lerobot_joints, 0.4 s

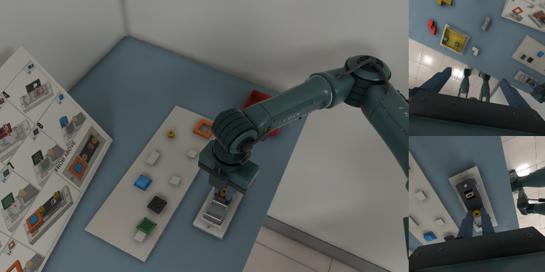R joints 78 68 -77 114 -93 93 158, 406 -310 57, 0 1 -100, -92 38 1, 18. L joints 135 11 -119 61 -44 98 -139, 507 89 328, 0 0 -100, 0 -100 0, 110. Torso joints 379. Base. Camera 393 62 739, 10 -59 -80, -98 -22 4
{"right_j1.pos": 77.7, "right_j2.pos": 68.1, "right_j3.pos": -77.2, "right_j4.pos": 113.8, "right_j5.pos": -93.2, "right_j6.pos": 93.0, "right_j7.pos": 157.5, "right_grip.pos": 16, "left_j1.pos": 134.6, "left_j2.pos": 11.4, "left_j3.pos": -119.4, "left_j4.pos": 61.1, "left_j5.pos": -44.0, "left_j6.pos": 97.6, "left_j7.pos": -138.8, "left_grip.pos": 100, "t1.pos": 378.7, "forward.pos": 0.0, "left.pos": 0.0, "turn_left.pos": 0.0}

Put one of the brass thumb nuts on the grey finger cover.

{"right_j1.pos": 77.5, "right_j2.pos": 68.2, "right_j3.pos": -77.0, "right_j4.pos": 114.2, "right_j5.pos": -93.7, "right_j6.pos": 92.9, "right_j7.pos": 152.3, "right_grip.pos": 30, "left_j1.pos": 134.6, "left_j2.pos": 11.3, "left_j3.pos": -119.4, "left_j4.pos": 61.1, "left_j5.pos": -44.0, "left_j6.pos": 97.5, "left_j7.pos": -138.7, "left_grip.pos": 100, "t1.pos": 378.9, "forward.pos": 0.0, "left.pos": 0.0, "turn_left.pos": 0.0}
